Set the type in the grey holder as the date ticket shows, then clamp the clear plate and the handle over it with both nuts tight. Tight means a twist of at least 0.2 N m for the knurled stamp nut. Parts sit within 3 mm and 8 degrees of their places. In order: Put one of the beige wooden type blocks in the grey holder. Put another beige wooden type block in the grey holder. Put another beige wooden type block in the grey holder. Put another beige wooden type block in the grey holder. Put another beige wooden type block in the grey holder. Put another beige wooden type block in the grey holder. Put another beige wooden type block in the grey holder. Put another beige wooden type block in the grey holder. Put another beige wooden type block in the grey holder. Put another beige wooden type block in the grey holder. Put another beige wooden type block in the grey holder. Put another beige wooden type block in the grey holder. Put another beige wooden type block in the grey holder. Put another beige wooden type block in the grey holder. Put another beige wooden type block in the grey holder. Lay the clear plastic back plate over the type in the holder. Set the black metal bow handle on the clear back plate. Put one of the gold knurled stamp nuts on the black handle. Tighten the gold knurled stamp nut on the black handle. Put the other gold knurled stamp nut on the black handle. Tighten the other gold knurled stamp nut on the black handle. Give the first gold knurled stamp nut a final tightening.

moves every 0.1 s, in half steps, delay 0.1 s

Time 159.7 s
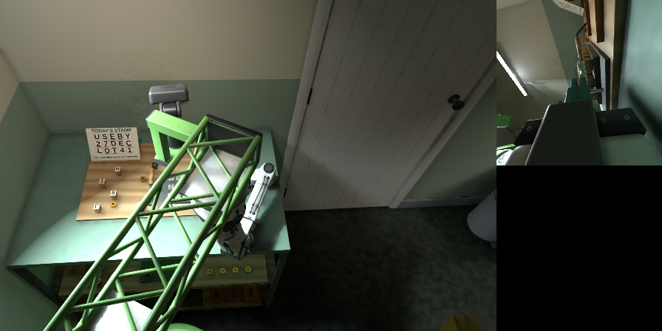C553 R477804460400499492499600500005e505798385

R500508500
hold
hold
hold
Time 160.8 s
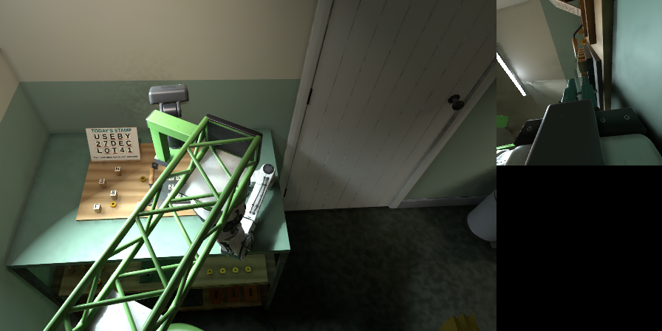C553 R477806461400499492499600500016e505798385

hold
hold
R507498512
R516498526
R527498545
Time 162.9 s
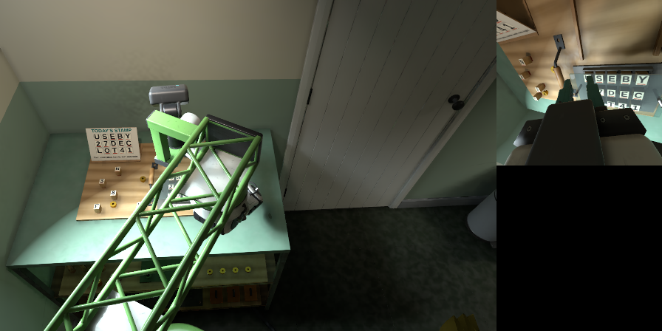C553 R433791467475597498597525508029e512775429

R418498468504500455500e428402606
R436502476503500471500e444418576
R454508483500500486500e461446544
R475514490e487472520
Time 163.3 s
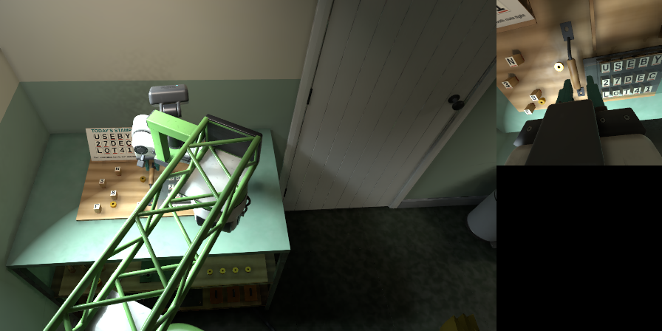C553 R418792462500600501600500509029e499758446

R491518496e502486508
R498514499e506496502
hold
hold
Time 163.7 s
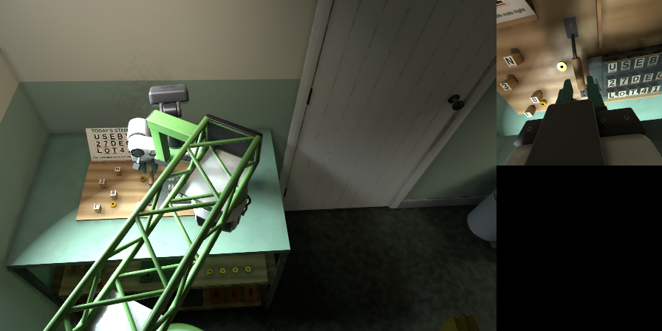C553 R417795461500600500600500509029e499757447

hold
hold
R500512500e506490506
R500528500e510482509
R501542498e512480511
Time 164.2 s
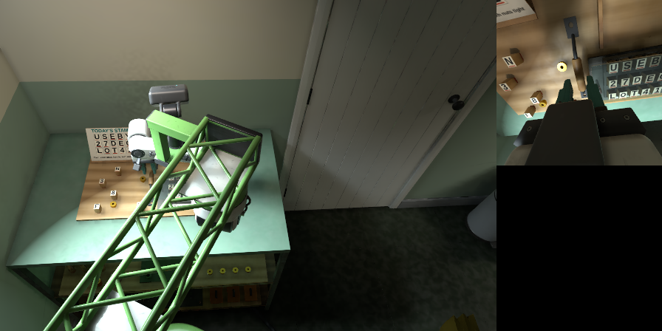C553 R417797461500600500600500509029e500756448

R501548498500502500500e510486507
R500542500e504498501
R500530500e502506497
R501516498
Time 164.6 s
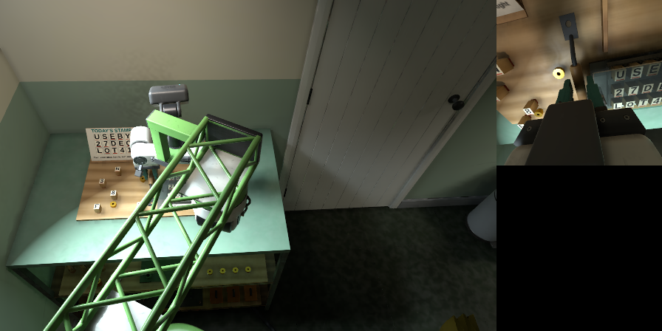C553 R417806461500600500600500508029e502754449

hold
hold
R498500499500500500471
hold
hold
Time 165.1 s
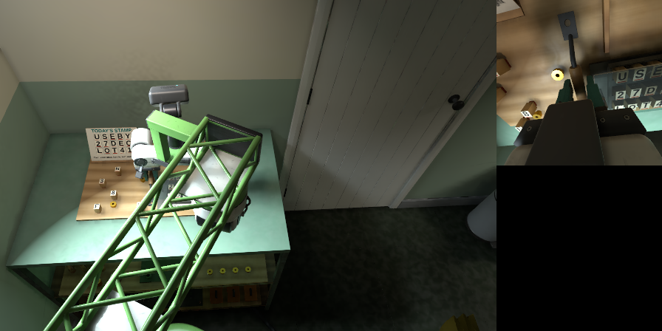C553 R417807461500600500600500508029e502754449

R500498500
hold
hold
hold
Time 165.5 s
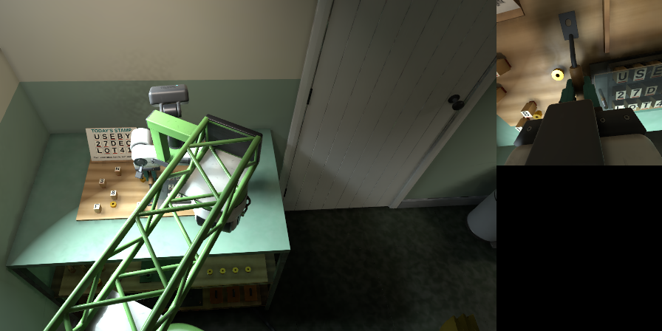C553 R417807461500600500600500508019e502754449

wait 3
R500498500
hold
hold
R500484500
R500468500
R500448500500494500500
R503428499500484500500e504442529
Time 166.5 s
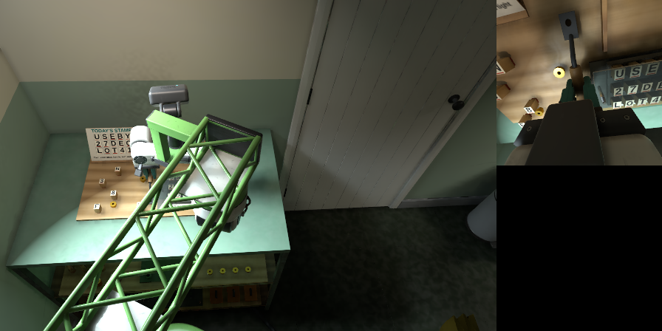C553 R417801461500600500600500509019e502752450

R507406497500458500500e511408541
R514392497500432500500e517384543
R523394494498420499500e528384533
R537404491498422499500e535406519
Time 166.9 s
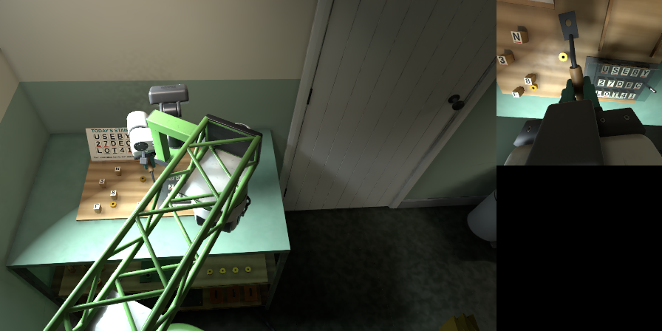C553 R420780460500600500587500550019e506730458

R549428488500430500500e548442504
R562454484500436500500
R577486482498434499500
R588512480499428497500
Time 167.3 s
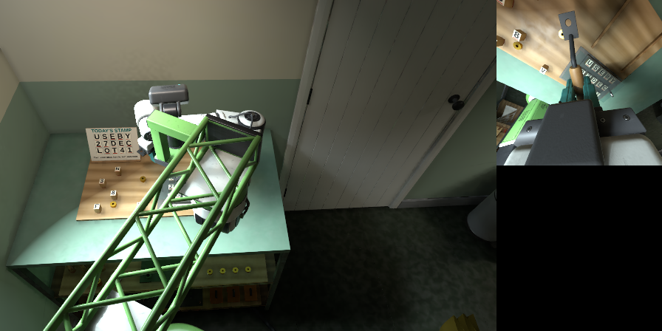C553 R433770457500600500551500586019e518722457

R592536478501422498500
R588550480500422500500e590520457
R566558484498438499500e569522462
R541560489500460500500e542526470
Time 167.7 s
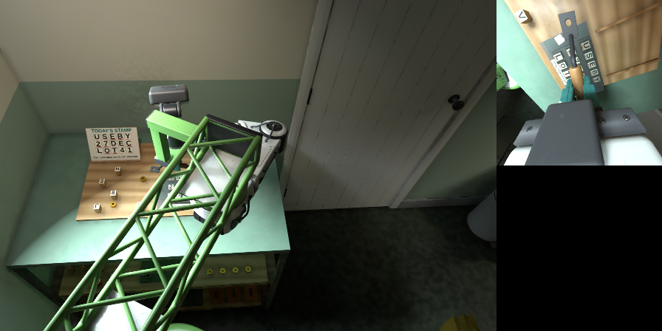C553 R451780453500600500500500600019e536727449

R519548493500480500500
R508532498
R500516500
hold
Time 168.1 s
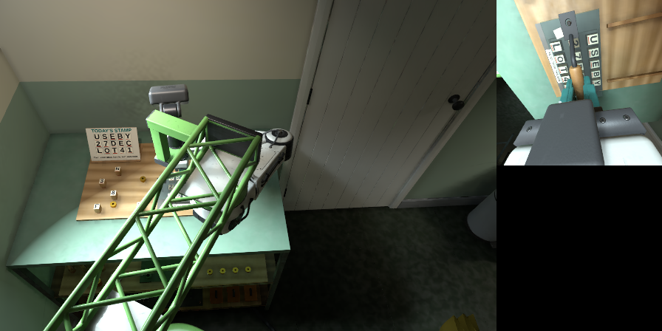C553 R453788453500600500492500600019e539731446

hold
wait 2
R498502499501500498500
R498508499
R498516499501502498500
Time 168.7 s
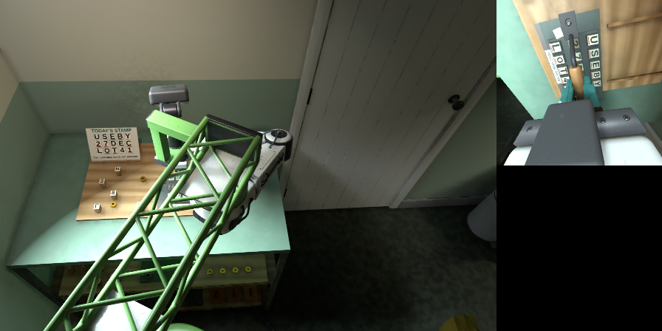C553 R453789452501600500492500600019e538731446

R499520497
R500522500
R500522500
R500520500
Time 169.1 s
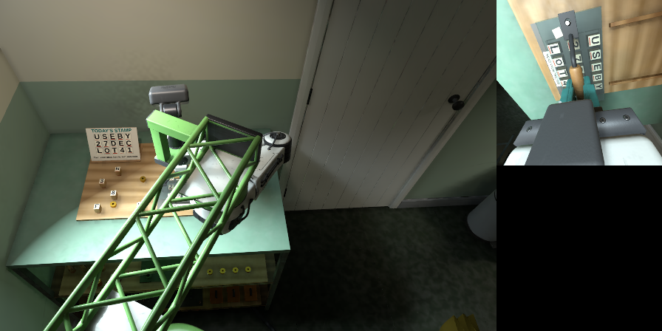C553 R453794452501600500492500600019e538734445

R500514500
R500508500
hold
hold
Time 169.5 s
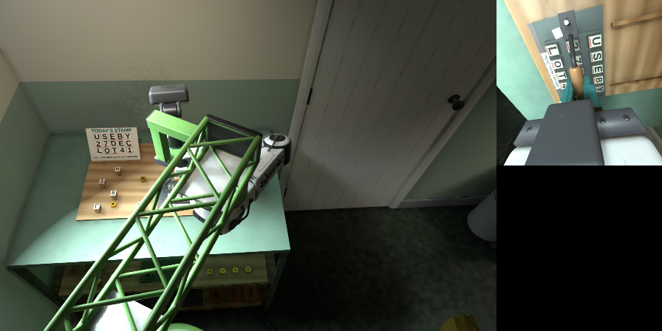C553 R453795452500600500492500600019e538735445

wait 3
R497502501
hold
R498502499
R499502497
hold
R500502500
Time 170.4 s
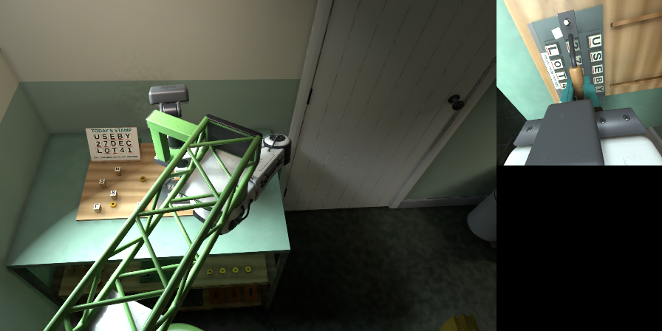C553 R453795452500600501493499600019e538735445

hold
hold
R499502502
R497502501
hold
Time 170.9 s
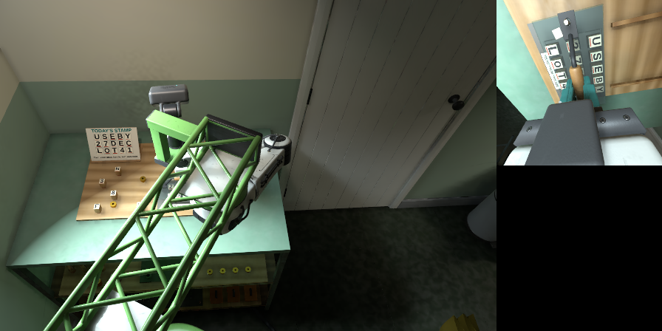C553 R453796452500600500492500600019e538735445

hold
R498500499
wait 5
R498502499500500500515
hold
hold
hold
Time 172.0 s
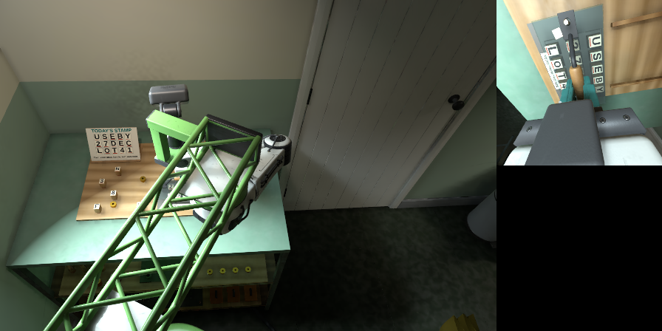C553 R453796452500600500492500600020e538736445

hold
hold
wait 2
R500498500500498500500
R501498498500498500466
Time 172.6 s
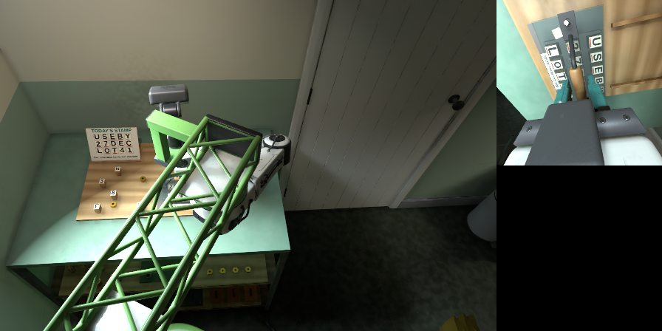C553 R453796452500600500492500600034e538736445

hold
hold
hold
hold
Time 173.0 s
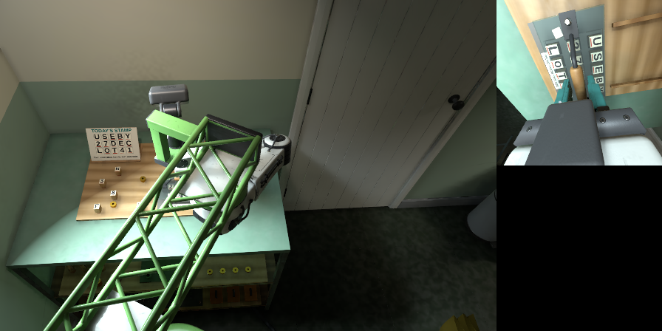C553 R453796452500600500492500600028e538735445

hold
hold
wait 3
R498500499501498498500
R497502501501498496500
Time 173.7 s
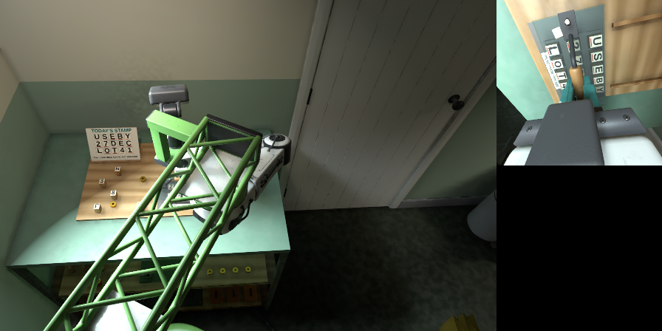C553 R453796452501600500492500600019e538735445

R497502501501500496500
R497500501501500496500
hold
hold
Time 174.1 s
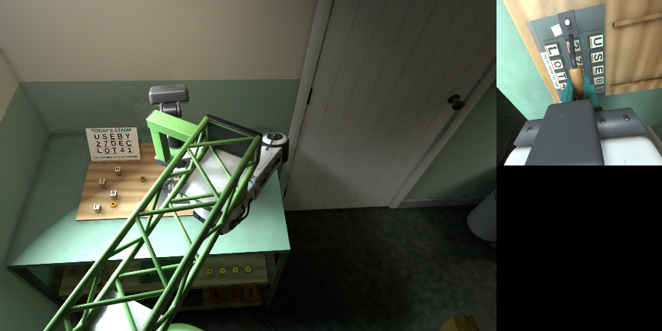C553 R453796452504600501491500600019e536735446

hold
hold
hold
R500500500501500498515
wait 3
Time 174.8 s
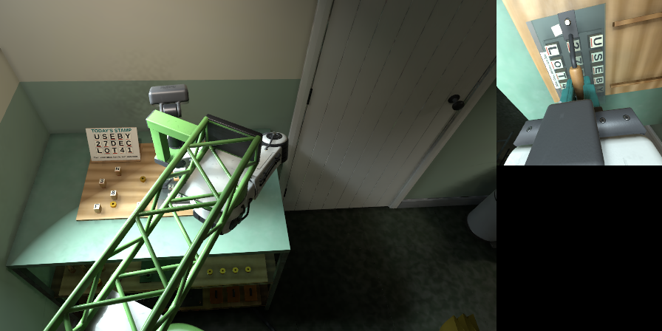C553 R452796452504600501491500600028e536735447

R500500500500500500500
hold
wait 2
R500488500
R498474499
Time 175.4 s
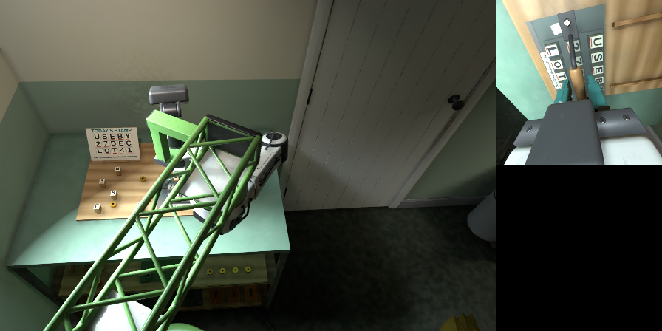C553 R452796452504600501491500600034e536735446

R496456499
R490446500500498500500e492464516
R477452506500496500500
R460466509499494502500
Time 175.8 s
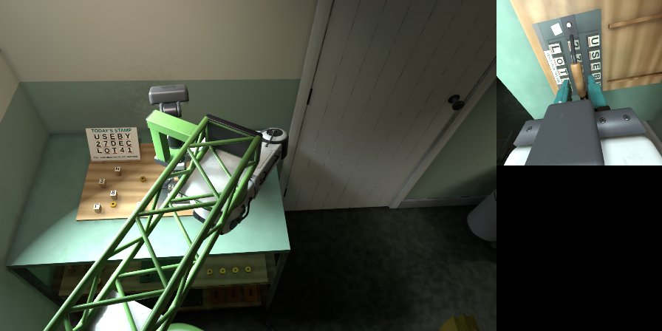C553 R451787453504600501490499600034e533728450

R439486515499490502500
R423506518499488502500
R411526522499486502500
R404538524501484503500
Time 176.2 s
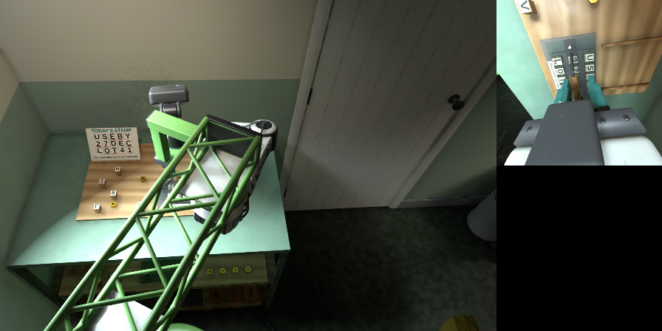C553 R439785455503600500484500599034e523728454

R399544524501484503500e406514518
R402546523499486504500
R411546522499486504500
R423544518501488503500
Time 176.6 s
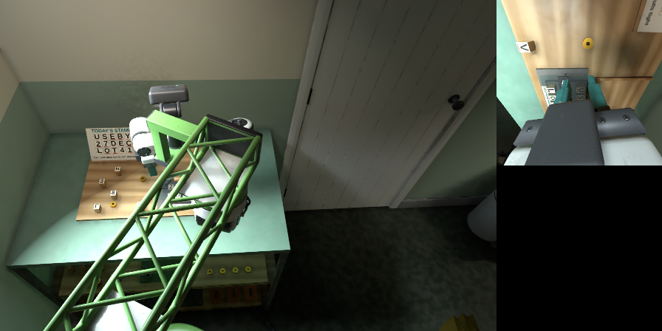C553 R418793460502600500473501596034e504732458

R441538516502492501500
R461534512502496501500
R479528505
R494522501
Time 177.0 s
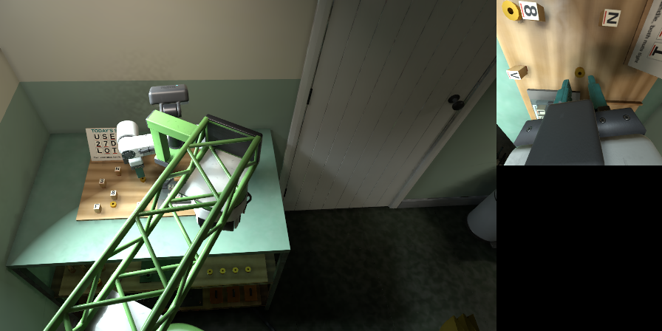C553 R405803464501600500467501594034e489736457

R500512500
hold
hold
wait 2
R501510498
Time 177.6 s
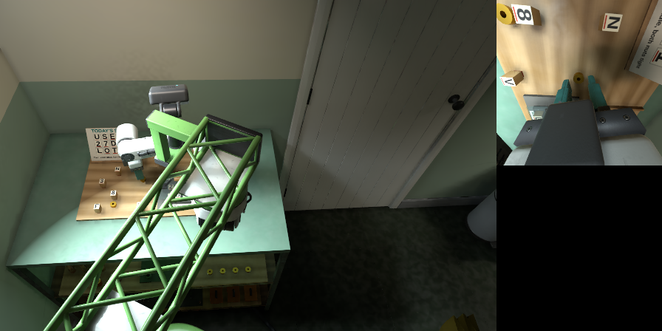C553 R404805464501600500467500594034e490737457

R501520498e501504498
R501530498
R501532498
R499530497499500502500
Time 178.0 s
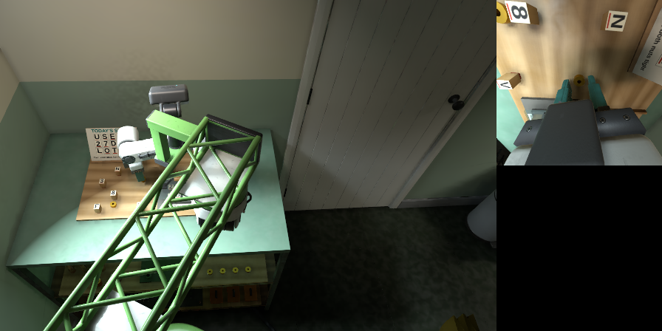C553 R405809464501600500467500594034e489739456

R500522500
R500512500
hold
hold
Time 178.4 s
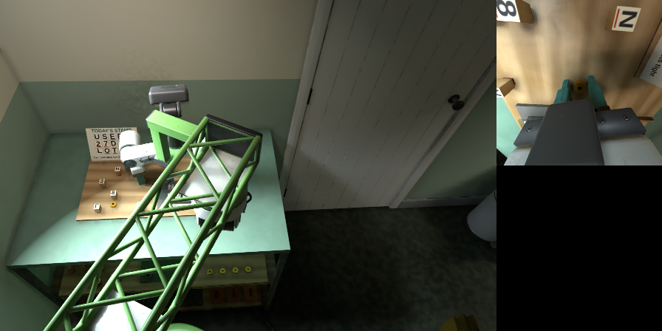C553 R405814463500600500467500594034e489742455

R500498500500500500466
hold
hold
R500500500
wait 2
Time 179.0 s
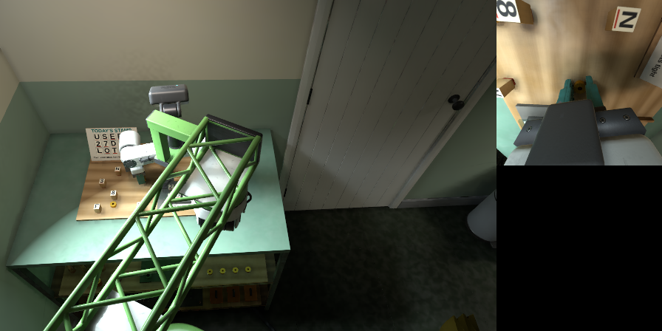C553 R405814463500600500467500594024e489742455

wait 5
R500502500
hold
hold
R501490498
R501476498502498501500
R503456499502494501500
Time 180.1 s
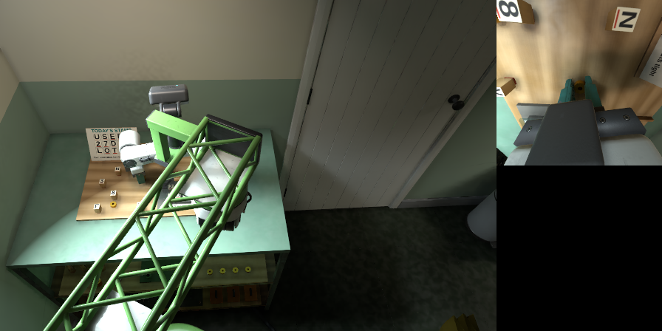C553 R405812463500600500467500594023e490741456

R509442494500484500500e510462514
R523434484498462499500
R541432475501442498500
R559438463501428498500
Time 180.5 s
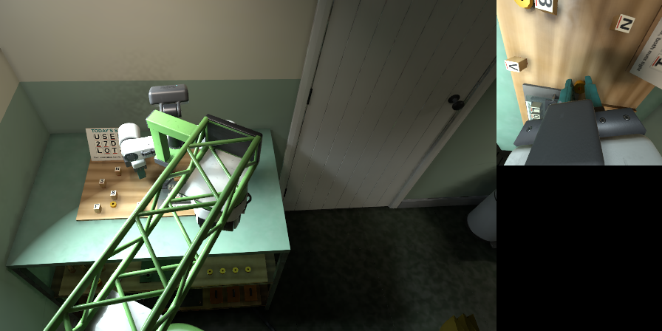C553 R408800461499600500449499586023e493734458

R572448454498424499500
R571464456498430499500e565462500
R560478461498444499500e554468498
R543492471498464499500
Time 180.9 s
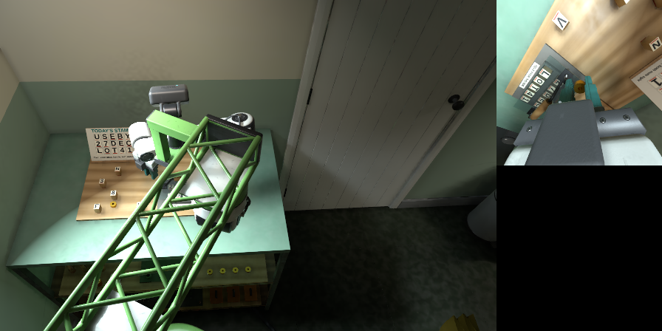C553 R424790452500600500411499545023e509724459

R530504481500480500500
R514514490
R505520496
R501514498
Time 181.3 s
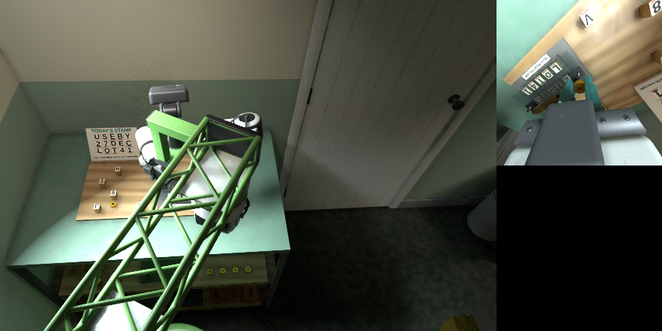C553 R427792449499600500407499537023e513724458

hold
hold
R500500500
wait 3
R501506498
R501512498498498499500
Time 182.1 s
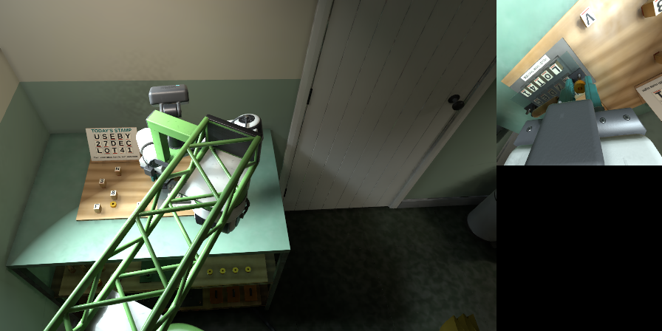C553 R428793449500600500407499537023e513726458

R501516498
R501514498500500500500
R500508500
hold
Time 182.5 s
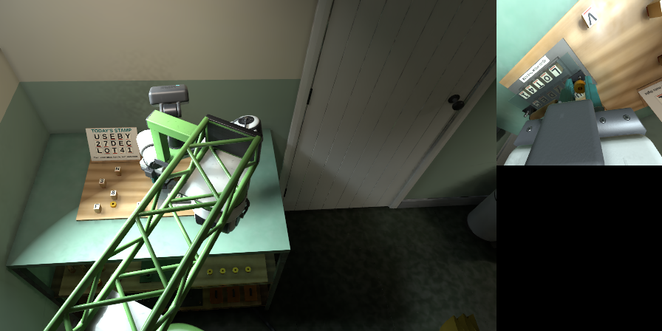C553 R428797449500600500407500537023e513728457

hold
hold
R501502498
R501506498
R498512499
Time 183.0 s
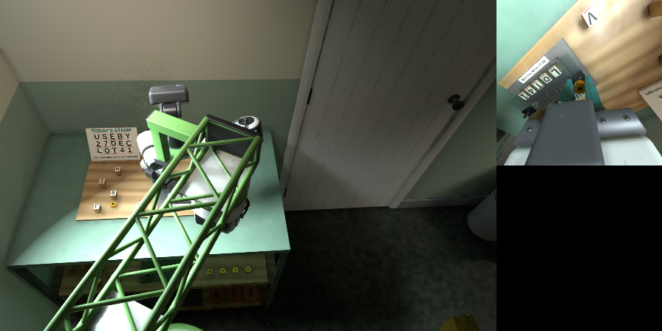C553 R428797449500600500407500537023e513728457

R498516499
R500518500
R500516500
R500508500
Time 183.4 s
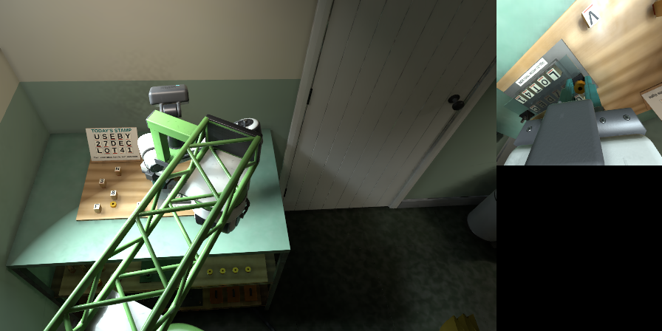C553 R428801449500600500407500537022e513730457

hold
hold
R497504501500550500500
R495504504500600500500e498538489
R495504504500620500500
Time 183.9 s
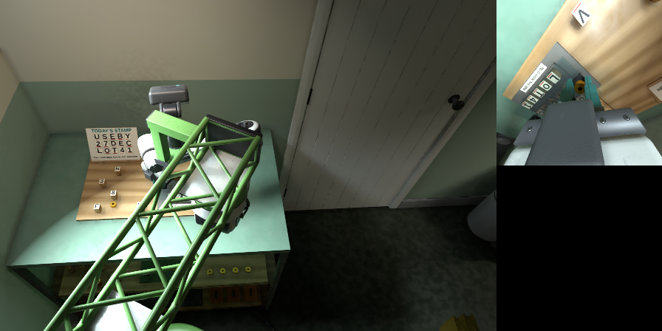C553 R427801449500600500425500567022e513734456

R497504505500622500500
R498504506500622500500e501550481
R498504506500622500500
R501504506500622500500
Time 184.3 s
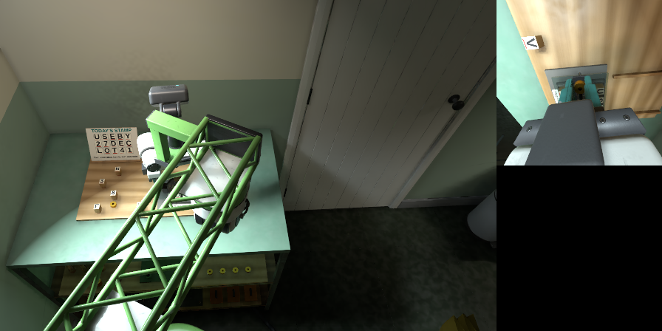C553 R427801450501600500505500600022e512744452

R501504506502622501500e501554474
R504504505502622501500
R505504503500614500500
R503504502500574500500e499532480
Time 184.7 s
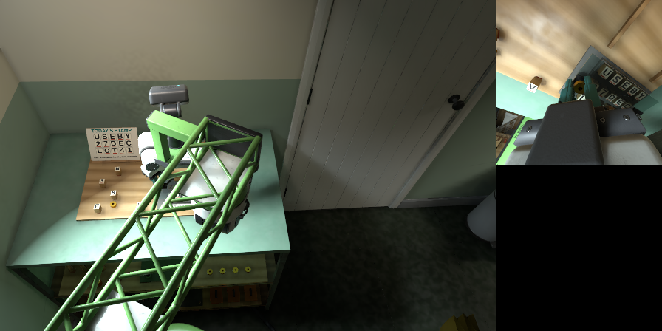C553 R427801452501600500579499561022e512755446

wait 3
R499504497500500500510
R499504497500500500507
hold
hold
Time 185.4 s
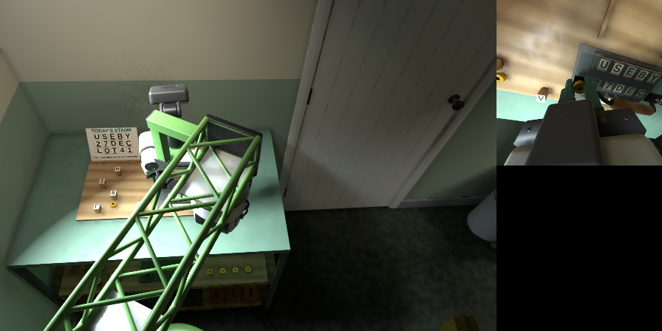C553 R428801452501600500586499551022e512756446

hold
hold
R500498500500474500500
R497496498500426500500
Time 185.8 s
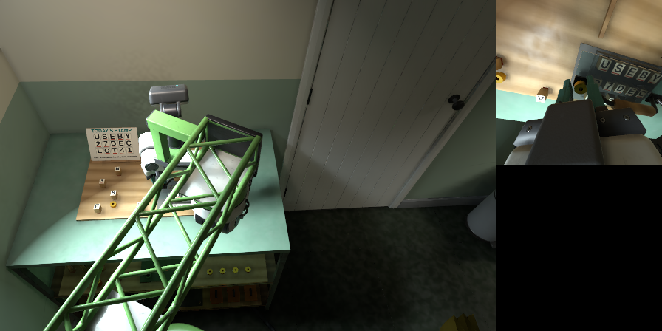C553 R427801451501600500585500553029e512756446

R495494497500392500500e507448529
R496496495500382500500
R497496493500380500500
R498498492500380500500e502450523
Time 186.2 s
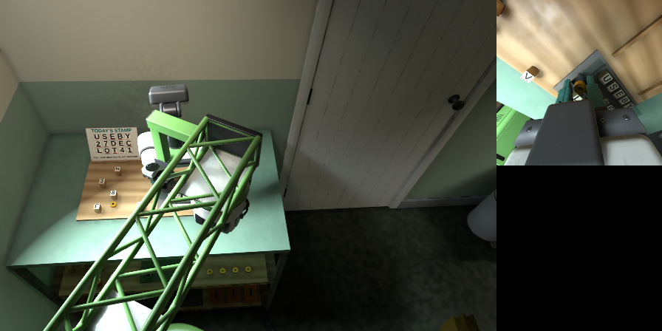C553 R427801451501600500535499594029e512748450

R500498493498380499500
R503498492498380499500
R503498492500378500500e502452516
R504498493499378502500e502448516
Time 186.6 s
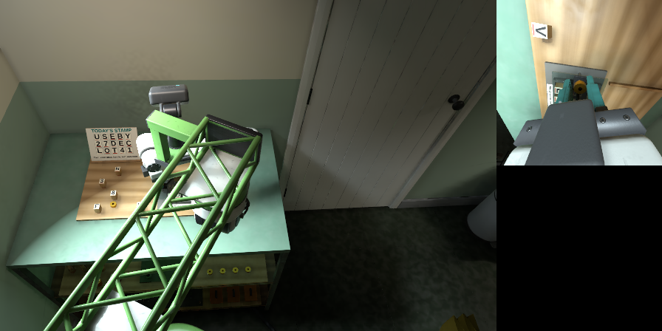C553 R427801449501600500449500586029e512738455

R505498496500406500487
R504500498500456500500
R498500499500518500500
R496500502500574500500
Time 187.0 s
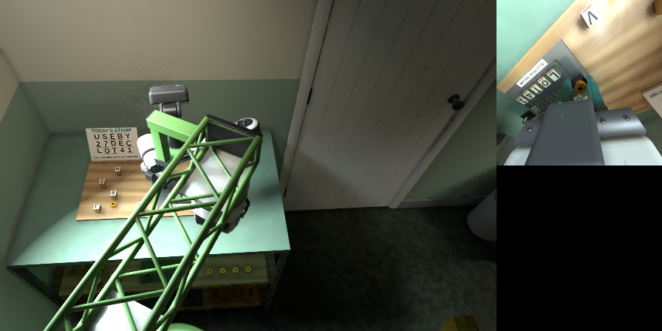C553 R428800448500600500408500539029e512731457

R494500506500608500500
R496500507500620500500e500544486
R497500508500620500500e501542484
R499500509500620500500e501546481
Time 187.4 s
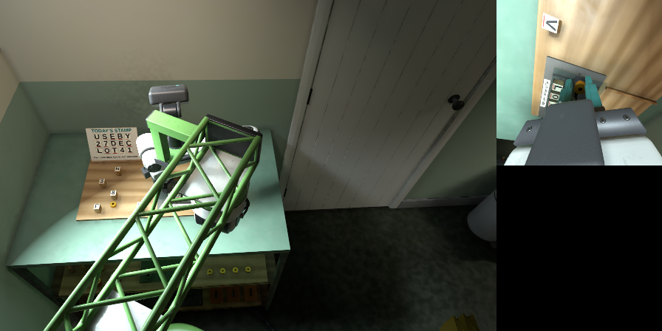C553 R427801449500600500462500593024e512740454

R500500507502620501490e502548479
R502500508502620501500
R504500508500620500500
R506500506500620500500e499550473
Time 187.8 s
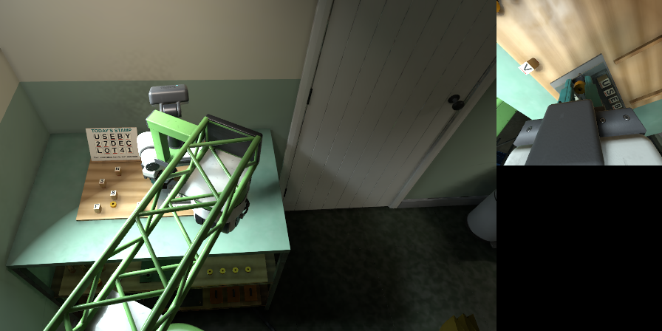C553 R427801451500600500548500588024e512751449

R505500503500594500510e501532481
R502500501500544500505e502504497
R499498497500488500500e505466518
R496498495500438500500
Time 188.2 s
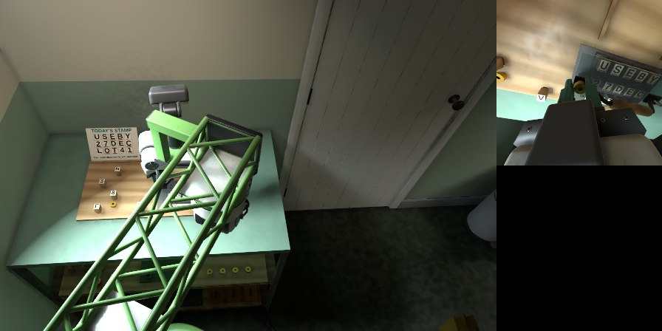C553 R427801452500600500585500553024e512752448

R496498495500406500500e502450526
R496498492500390500500
R497500493500384500500e499450523
R498500492500382500500
